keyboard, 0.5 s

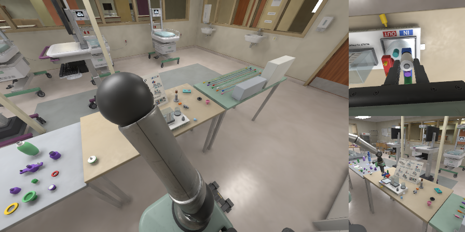R -177 537 511, -6 99 11, -84 1 -55, 27. Base. Camera 706, 0 69 72, 100 0 0

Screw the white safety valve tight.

> r1 z10
